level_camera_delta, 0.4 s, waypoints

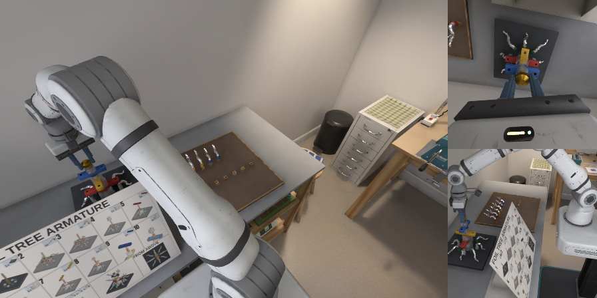R -468 559 472, 0 100 0, -66 0 -75, 29. Base. Camera 781, 0 72 69, 100 0 0

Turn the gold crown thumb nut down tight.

R501500499499603500471 B500500500
